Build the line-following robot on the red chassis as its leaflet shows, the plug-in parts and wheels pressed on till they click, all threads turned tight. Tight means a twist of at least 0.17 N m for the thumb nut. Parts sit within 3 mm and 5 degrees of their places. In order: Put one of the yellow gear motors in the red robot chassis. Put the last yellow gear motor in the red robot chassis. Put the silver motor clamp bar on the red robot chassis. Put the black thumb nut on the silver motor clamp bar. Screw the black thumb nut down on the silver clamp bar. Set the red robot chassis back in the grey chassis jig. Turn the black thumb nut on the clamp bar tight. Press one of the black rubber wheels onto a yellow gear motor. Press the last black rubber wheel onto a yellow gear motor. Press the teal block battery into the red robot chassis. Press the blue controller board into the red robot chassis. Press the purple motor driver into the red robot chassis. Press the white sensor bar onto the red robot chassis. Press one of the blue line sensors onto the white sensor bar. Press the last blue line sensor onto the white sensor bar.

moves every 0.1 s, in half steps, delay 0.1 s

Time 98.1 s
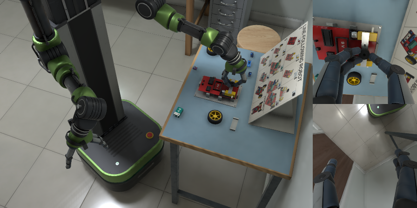C553 R425771396500600500582500558126t500425646i512574647m488574647e392723478 L572796496500600500593500464015t500517645i512483647m488489646e484722546

hold
hold
L501500503500500500500
hold
hold
L501500503
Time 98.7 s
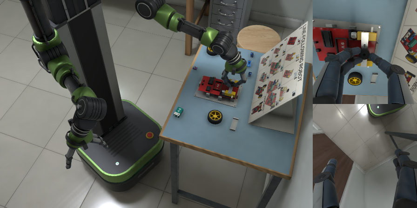C553 R425771396500600500582500558126t500425646i512574647m488574647e392723478 L572796496501600500593500463015t500517645i512482647m488489646e484722547

Lt500496498i500506498m500502499
L502502505499494502500t500499500i500501500m500501500
L502504505499484502500t500501500i500499500m500499500
L502504505499464502500t500503500i500498500m500497500
L500504504499440502500t500504500i500497500m500496500
L500502504497410501500t500504500i500496500
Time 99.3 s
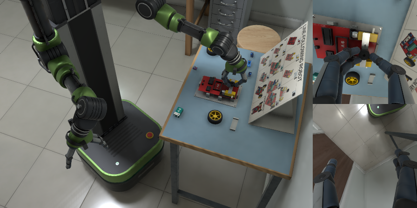C553 R425771396500600500582500558126t500425646i512574647m488574647e392723478 L573797496500600500596500474019t500519645i512480647m488486646e484722546

L500500504498388499500t500501500i500498500m500497500
L502498501501376498500
L502496501501372498500
L500496500501372498500
L499496502503372499500m500501500
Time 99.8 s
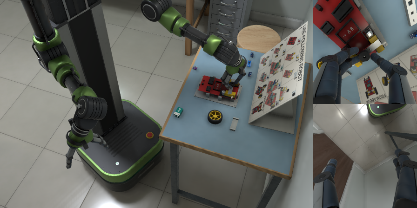C553 R425771396500600500582500558126t500425646i512574647m488574647e392723478 L573797497499600499586501551025t500521645i512478647m488482646e490721540

L499496502502370501500m500503500
L501498503502370501500m500504499
L499498502501370503500m500500499
L498496504501372503500m500497500
L496496503501372503500
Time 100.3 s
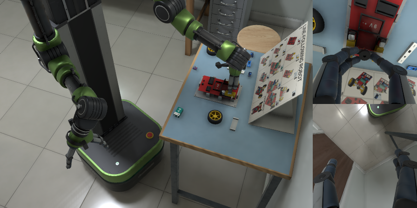C553 R425771396500600500582500558126t500425646i512574647m488574647e392723478 L573797497501600499510501599024t500521645i512478647m488483646e503715530

L495496502501378503500t500501500
L495496502501392503500
L496496503501416503500m500499500
L499496502499450502500
L499498502499476502500m500499500
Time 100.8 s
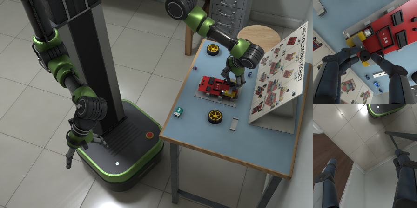C553 R425771396500600500582500558126t500425646i512574647m488574647e392723478 L572797497501600500438500578026t500522645i512478647m488480646e515708526

hold
Lm500499500
hold
L497498501t500498500i500503499m500502500
L497498501500504500500t500496500i500506499m500504500
L497498501500508500500
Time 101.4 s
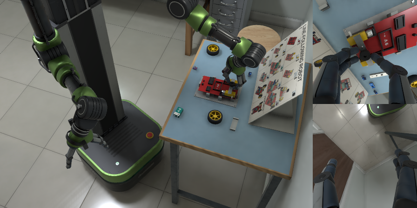C553 R425771396500600500582500558126t500425646i512574647m488574647e392723478 L572797497500600500433500574025t500521645i512479647m488480646e517707526

L497498501500524500500t500496500i500504500m500504500
L499498502500544500500t500501500i500504500m500504500
L499498502498574499500t500501500i500499500m500504500
L499498502500600500500m500504500
L499500502501618498500m500504500
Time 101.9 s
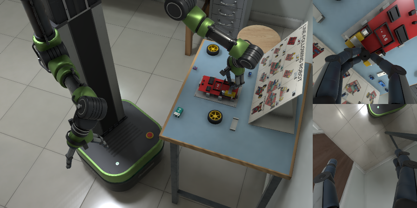C553 R425771396500600500582500558126t500425646i512574647m488574647e392723478 L573797497500600499458501591020t500521646i512483647m488485646e514708526

L499498502501626498500t500497499i500503499m500501499
L496500503501628498500t500494498i500506499m500502499
L496500503501628498500t500491497i500509498m500504498
L498500504501628498500
L499500502502630496500m500505498
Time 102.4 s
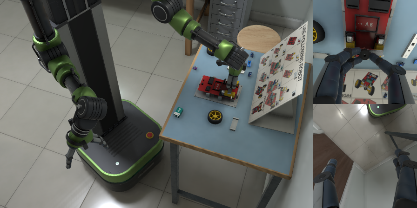C553 R425771396500600500582500558126t500425646i512574647m488574647e392723478 L573797496499600499545501589016t500518645i512483647m488488646e501716531

L499500502502630496500i500508498
L499500502499630497500
L500500504499628497500
L500500504499628497500
L500500504497614496500
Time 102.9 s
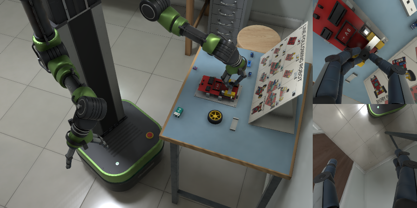C553 R425771396500600500582500558126t500425646i512574647m488574647e392723478 L572797496498600500598502517015t500518645i512483647m488488645e489721542

L503500504497596496500m500503499
L503500504497566496500
hold
hold
hold
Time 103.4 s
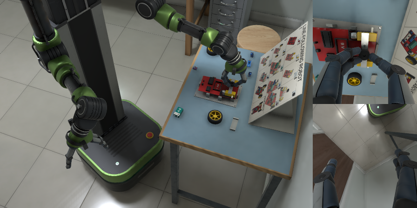C553 R425771396500600500582500558126t500425646i512574647m488574647e392723478 L572797496500600500593500464015t500517644i512483647m488487645e484722546

hold
hold
L499500502500500500500
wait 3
L501500503497496501500t500496499i500506498
L503500504497488501500t500499500i500502500m500501500
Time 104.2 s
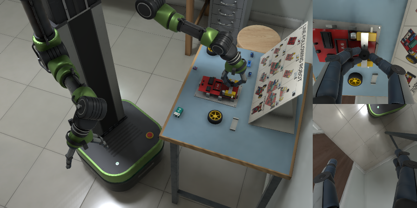C553 R425771396500600500582500558126t500425646i512574647m488574647e392723478 L572797496501600501593500462015t500517644i512483647m488487645e484722547

L503500504499470502500t500501500i500499500m500499500
L501500503499448502500t500502500i500498500m500498500
L501502503499420502500t500503500i500497500m500497500
L501502503500396500500t500503500
L501498503500380500500
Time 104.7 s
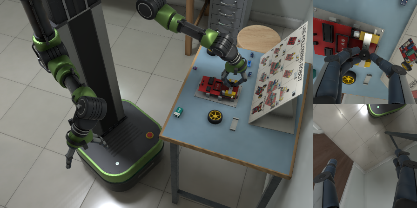C553 R425771396500600500582500558126t500425646i512574647m488574647e392723478 L572797496499600500599501487020t500520645i512481647m488485646e485722545

L502496501501372498500t500500499
L499496502501370498500t500499500
L499496502501370498500i500499500m500499500
L499496502503370499500m500500499
L501498503502370501500
